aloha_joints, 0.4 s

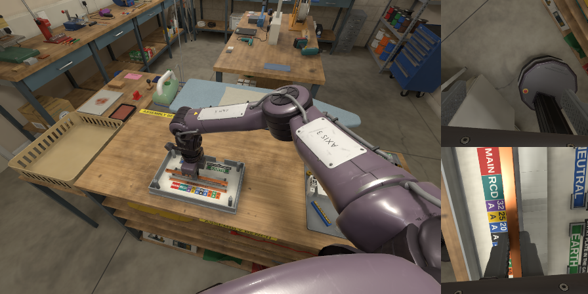R joints 84 12 -113 63 -66 5 -92, 553 -80 948, 0 0 -100, 82 -57 0, 11. L joints 4 128 -8 117 -69 32 132, 367 431 1221, 0 0 -100, 22 -98 0, 110. Torso joints 888. Base. Head -21 49. Camera 130 -25 1597, 61 -23 -75, -35 -94 0
[0.078, 2.231, -0.134, 2.050, -1.198, 0.558, 2.306, 1.00, 1.458, 0.205, -1.965, 1.098, -1.148, 0.085, -1.600, 0.10, 0.888, 0.000, 0.000, 0.000, -0.359, 0.850]

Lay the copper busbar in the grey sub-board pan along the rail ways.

[0.081, 2.231, -0.136, 2.052, -1.198, 0.558, 2.306, 1.00, 1.413, 0.179, -1.986, 1.039, -1.107, 0.079, -1.621, 0.00, 0.889, 0.000, 0.000, 0.000, -0.359, 0.850]
